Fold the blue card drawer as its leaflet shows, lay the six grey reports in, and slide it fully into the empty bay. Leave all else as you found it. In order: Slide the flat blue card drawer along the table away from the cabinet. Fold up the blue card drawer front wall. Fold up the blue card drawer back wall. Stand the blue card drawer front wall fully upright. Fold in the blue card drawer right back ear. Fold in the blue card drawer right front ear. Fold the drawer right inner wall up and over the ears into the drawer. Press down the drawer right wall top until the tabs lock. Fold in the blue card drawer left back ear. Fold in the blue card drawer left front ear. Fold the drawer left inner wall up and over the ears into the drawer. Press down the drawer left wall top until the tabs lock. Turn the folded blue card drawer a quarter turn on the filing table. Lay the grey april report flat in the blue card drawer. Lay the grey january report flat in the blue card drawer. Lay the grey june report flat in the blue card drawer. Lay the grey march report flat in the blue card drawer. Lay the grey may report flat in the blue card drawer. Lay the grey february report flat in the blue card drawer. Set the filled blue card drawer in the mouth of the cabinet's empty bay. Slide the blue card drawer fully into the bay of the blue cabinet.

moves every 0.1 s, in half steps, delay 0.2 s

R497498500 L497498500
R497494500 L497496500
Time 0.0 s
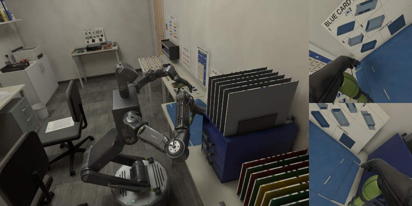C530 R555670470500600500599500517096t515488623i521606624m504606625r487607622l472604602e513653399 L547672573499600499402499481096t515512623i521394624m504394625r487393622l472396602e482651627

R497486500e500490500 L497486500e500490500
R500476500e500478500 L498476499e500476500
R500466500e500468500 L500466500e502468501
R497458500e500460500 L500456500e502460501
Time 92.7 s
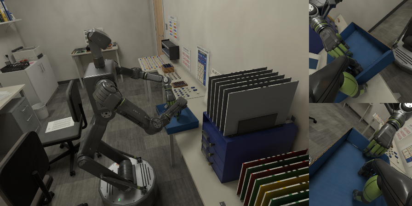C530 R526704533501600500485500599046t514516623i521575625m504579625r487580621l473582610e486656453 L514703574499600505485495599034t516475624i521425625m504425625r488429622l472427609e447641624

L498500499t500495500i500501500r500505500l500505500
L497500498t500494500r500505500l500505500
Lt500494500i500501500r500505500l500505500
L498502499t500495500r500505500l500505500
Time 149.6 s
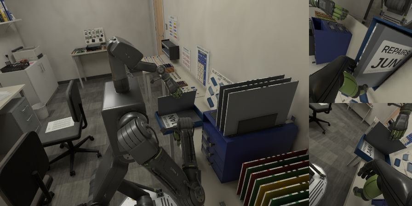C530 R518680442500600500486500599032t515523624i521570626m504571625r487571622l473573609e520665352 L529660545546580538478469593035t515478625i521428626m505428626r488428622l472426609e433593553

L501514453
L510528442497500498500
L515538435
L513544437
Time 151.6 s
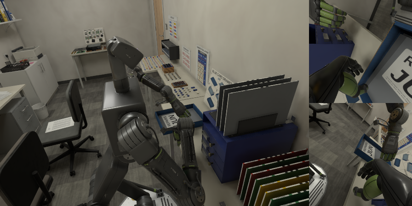C530 R518680442500600500486500599032t515523624i521570626m504571625r487571622l473573609e520665352 L537682506552580531478477595034t515478625i521429626m504429625r488429621l472426609e452612556

L513418480484500495500
L512424481485500496500
L506454489491500498500
L501484496
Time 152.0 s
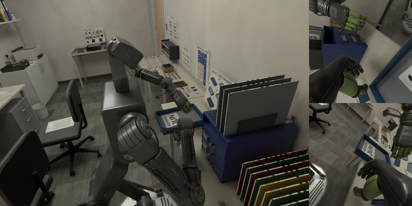C530 R518680442500600500486500599032t515523624i521570626m504571625r487571622l473573609e520665352 L540664502554581522477489597034t515478625i521429626m504429625r488428621l472426609e450607557

hold
L500498497
L502492494
L515460481496502499500
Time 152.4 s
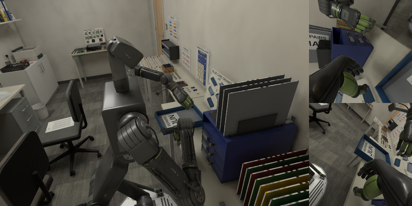C530 R518680442500600500486500599032t515523624i521570626m504571625r487571622l473573609e520665352 L541659501554582519477493597034t515478625i521429626m504429625r488428621l472426609e450606557

L529428469493504499500
L537414463493504499500e552510502
L539410462492502497500
L539410462492502497500
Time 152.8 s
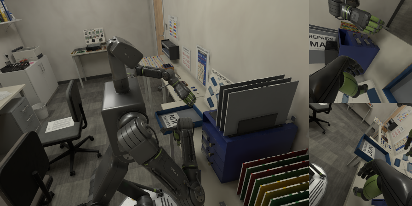C530 R518680442500600500486500599032t515523624i521570626m504571625r487571622l473573609e520665352 L545648497555582514479497598034t515478625i521429626m504429625r488428621l472426609e454608557

L538412461491502498500
L538412461491504498500
L538410461491504498500
L537414458492502497500
